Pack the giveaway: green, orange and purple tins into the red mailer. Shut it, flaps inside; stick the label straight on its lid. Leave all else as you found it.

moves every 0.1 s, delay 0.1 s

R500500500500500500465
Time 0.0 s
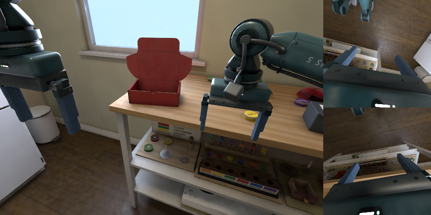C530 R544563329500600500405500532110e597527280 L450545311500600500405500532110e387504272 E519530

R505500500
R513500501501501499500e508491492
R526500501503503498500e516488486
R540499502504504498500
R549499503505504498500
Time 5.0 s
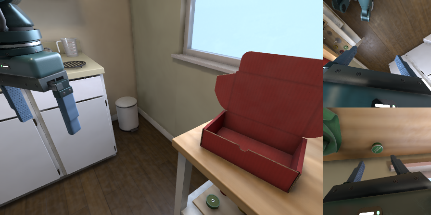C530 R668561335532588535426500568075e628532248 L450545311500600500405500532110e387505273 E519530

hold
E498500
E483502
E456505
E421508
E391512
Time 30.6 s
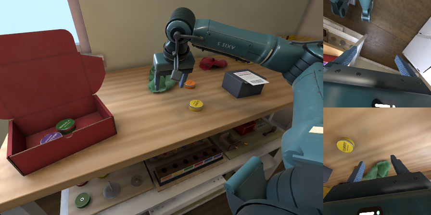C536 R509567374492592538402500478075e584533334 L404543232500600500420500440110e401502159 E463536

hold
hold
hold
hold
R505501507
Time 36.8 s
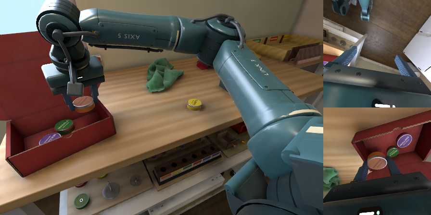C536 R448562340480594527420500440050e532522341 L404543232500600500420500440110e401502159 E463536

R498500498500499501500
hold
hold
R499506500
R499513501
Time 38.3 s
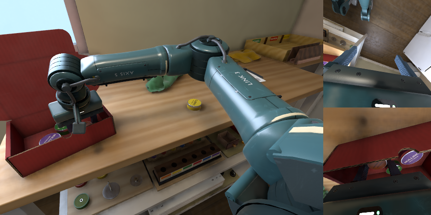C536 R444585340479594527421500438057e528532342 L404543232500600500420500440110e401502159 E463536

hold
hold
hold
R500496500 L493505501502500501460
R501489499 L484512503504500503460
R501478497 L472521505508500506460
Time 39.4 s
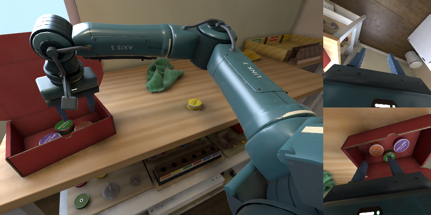C536 R446565339479594527420499440049e530523341 L379561237483596524420501440055e390537154 E463536

R509485505498506500500 L473521507508499507500e494571514
R512489508497508500500 L468524508509499508500e504557508
R514493511495511501500 L460529507511498509500e513550500
R516496513494514501500 L461527515510495506500e508530501
R516497513495514500500 L470519524508490500500e497505507
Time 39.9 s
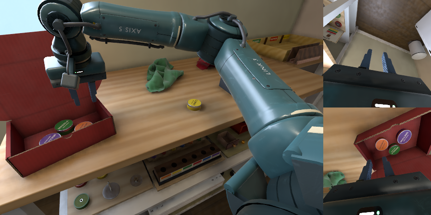C536 R453560343483596523411495455030e535521341 L361575242471587539422502438030e392566158 E463536

R514498512495512500500 L484507528505489496500e488489513
R512498511496511500500 L497498524502489493500e485490521
R512498509496510500500 L505492520500489491500e485499530
R513497510495511501500 L509491522499488489500e485505539
R514497512495513501500 L510490525499487488500e485501542
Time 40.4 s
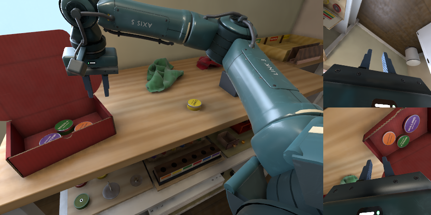C536 R459559348486597518404491473030e539522342 L359575254474589537436513424030e386564168 E463536

R515497513495514500500 L511490527499486488500e486494542
R515496512495514500500 L510489526498486487500e488489538
R514496512495513501500 L510489525498487487500e491487534
R514496513494513501500 L511489525499487487500e493485531
R513497513494513500500 L511490525499486487500e495485528
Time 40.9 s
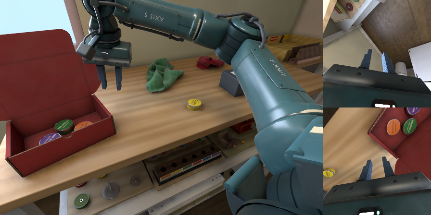C536 R467557355489599512401489500030e545522342 L365569268488595529462522410030e379561189 E463536

R510497512495513500500 L510491524499486488500e496483526
R508496512495514501500 L509491524499486488500e497482524
R506495513495514501500 L509490525499487487500e498480522
R504495513495513500500 L510489525499487487500e499479523
R502496513495513500500 L510490524499486488500e500480521
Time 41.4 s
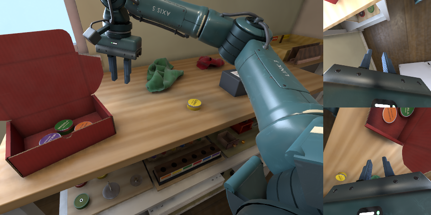C536 R472554362489599504404489526030e547522342 L370564281504597525492525404030e377551203 E463536

R500495513495514501500e493496500 L510490525499486488500e502482520
R497494513495514501500e497495499 L510489526499486487500e503482521
R494495513495513501500e489496499 L511490526499486487500e503485522
R493496513494513500500 L510490526499486487500
R491494513494513500500 L510489527499487487500
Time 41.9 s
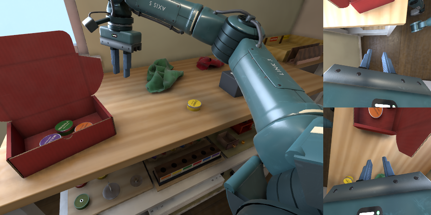C536 R471552370488599496415492553030e541521342 L376558296523594525526519405030e379541217 E463536

R489493512495514501500 L511488527499487487500
R487495513495514501500 L511489528498486488500
R486495514495513500500 L511488529498486488500
R486495512495512500500 L510488529499487488500
R487494510496511501500 L510488528499487488500
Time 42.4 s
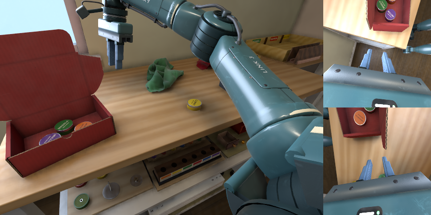C536 R464549376486598489429498571030e530520340 L381552310536589529550508414030e383537229 E463536

R491496508497509501500 L508490522499490491500
R495498506499506500500 L506494515500493494500
R498499503 L502497508
R499499500500500500500 L501499503500499499500
hold
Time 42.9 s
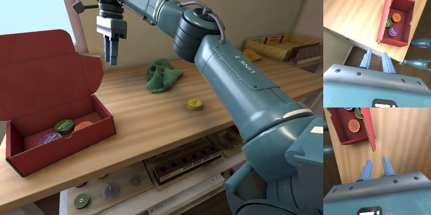C536 R461547379484598487438500579030e520518337 L384548319543584533562500421030e388534238 E463536

hold
R495500496 L504500504
R490500492500501500488 L510499509500500500488
R484500488 L516499514
R482500486 L519500516500501500500
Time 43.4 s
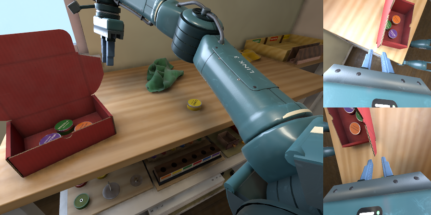C536 R457547376484598487439500579018e519518336 L388548322543584533562499421018e390534241 E463536

R484500487 L517500514
R488500490 L513500510
R493500494 L507500505
hold
hold
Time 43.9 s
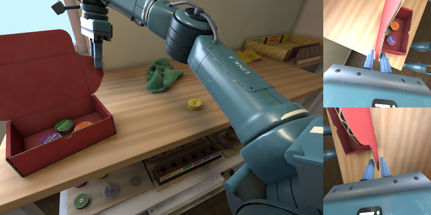C536 R452547372484598487439500579018e516518335 L394548327543584533561499421018e392533244 E463536

R500500501500500500482 L500500500501500500482
hold
L500500500500500500500
hold
hold
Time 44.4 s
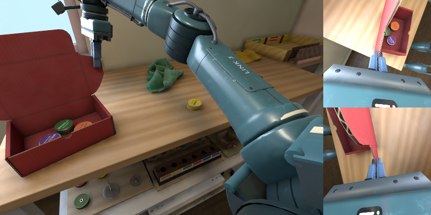C536 R452547372484598487439500579002e516518335 L394548327543584533561500421002e392534244 E463536

R501500499500503500500 L501500499500497501500
R502500498500507500500 L502500499500493501500
R503500496500512500500 L503500498500488500500
R503500494500515500500 L504500496500484500500
R503500493500518500500 L505500495500482500500
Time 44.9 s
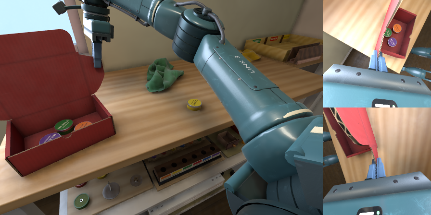C536 R453547371482598490450500586002e520518337 L395548326538584539571500430002e389536240 E463536

R502500493499519500500 L505499496500482500500
R502500493499519500500 L506499497500481500500
R502500493499519499500 L506499497500480500500
R501500493500519499500 L506500497500481500500
R501500492500520499500 L506499498500481500500
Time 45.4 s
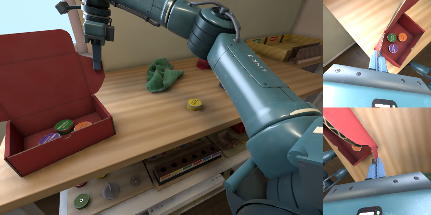C536 R454547367479598497486500599002e530518339 L398548324521584550593500462002e383539230 E463536

R501500492500520500500 L507499499500481500500
R500500493500519500500 L507499499500481500500
R499500493500519499500 L507499499500481500500
R498500493500520499500 L507499500500481500500
R498500493500519499500 L508499501500481500500
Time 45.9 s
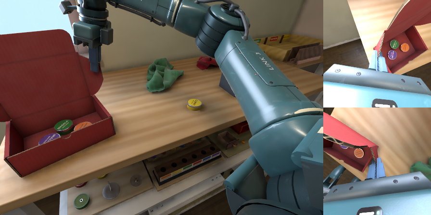C536 R454547363479598504518500598002e533517339 L401548323504584554600500494002e383537229 E463536

R498500493500519500500e501492497 L508499501500481501500
R498500492500519500500 L508499501501481501500
R497500492501519500500 L508499501501481501500
R497501492501519501500 L508499502502482501500
R497502492501519501500 L508500502502482501500
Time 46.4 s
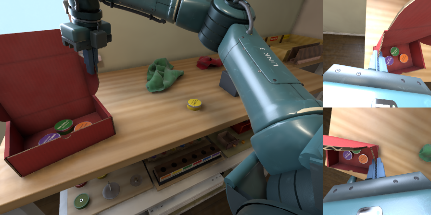C536 R453547360481597512552499585002e534514338 L405548323483583553595500530002e385534232 E463536

R497502492502518502500 L509500501503482502500
R497502492503518503500 L509500501505482502500
R498503491504517505500 L510502501507483503500
R499505490506515507500 L510503499509485505500
R502508489509511509500 L510505497511489507500
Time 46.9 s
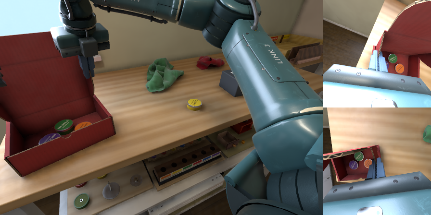C536 R452548355480595525578500563002e535511338 L410549323462578551580500560002e388532238 E463536

R504509488511507510500 L510507494514493509500
R505511489513504511500 L509509493515497510500
R506513490514502512500 L509510493515499512500
R506514491515500511500 L508511493515500513500e498505497
R505515492515499511500 L507512494515500512500e499496497
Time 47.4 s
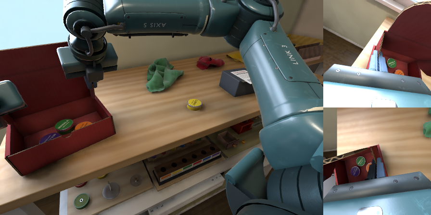C536 R455553350465580549584504554002e546512339 L414554319445554563574496568002e387535237 E463536

R504515492514499511500 L506512494514500512500e501492500
R504514493513499510500 L506511495513501512500e502494503
R503512494511499507500 L504509497510501510500e502496504
R501508496507499504500 L503505499507500506500e503496505
R500505498503499502500 L502502500
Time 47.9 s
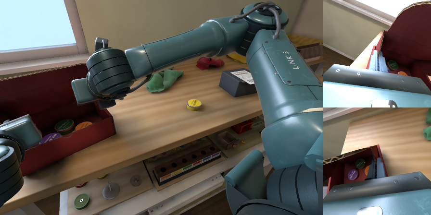C536 R457560346452558566583506555002e551517340 L416561316437526573574493567002e388534238 E463536

hold
R499501499
hold
R499501499500499499526
hold
hold
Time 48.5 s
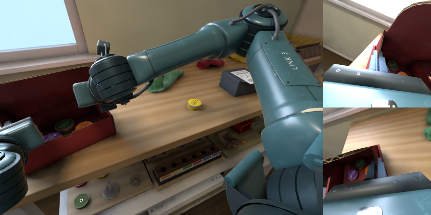C536 R457560346452557566583506555010e551517340 L417561316437525573574493566002e388533238 E463536

hold
L500499500500500501500
L499500500
R501499500 L499500500
R504495496501499500500
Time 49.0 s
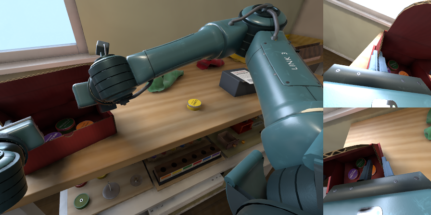C536 R457560346452558566583506556028e551517340 L417561316437525574575494566002e388533238 E463536

R509490490501498499500
R517482481502496497500e514487493
R521475473502494496472e518482490
R512471472500490495500
R499471473497486494500
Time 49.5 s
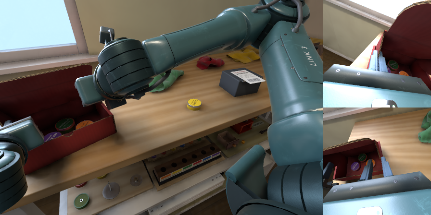C536 R464550335448559562577500564016e558511337 L417560316437525573575494566002e388533238 E463536

R491473475496484494500
R488474476495483494500
R487475478495483494500
R485475481495483495500
R478475488496483495500e488492498
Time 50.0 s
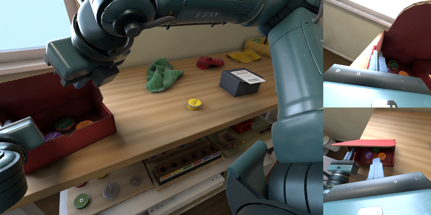C536 R459537324440569541556499583000e559507335 L417561316437525573575494566002e388533238 E463536

R471477497496483494500e479493499
R465481505497484494500e472497502
R465490510498486495500e470501503
R474506510499492498500
R486519507500497500500
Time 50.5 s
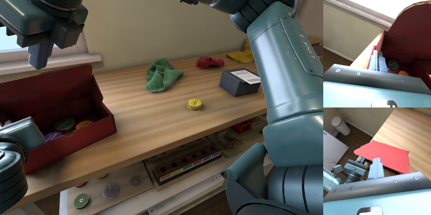C536 R443528324439577520531500595000e547504335 L417561316437525573575494566002e388533238 E463536

R498522498
R506520491
R509520489
R508523490
R505526495
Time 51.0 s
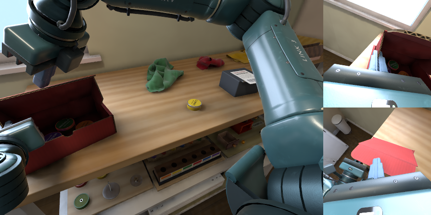C536 R443538322438576519529500596000e546508337 L417561316437524574575494566002e388533238 E463536

R501526499
R498523503
R498517504
R500506501
R503496498e501494497
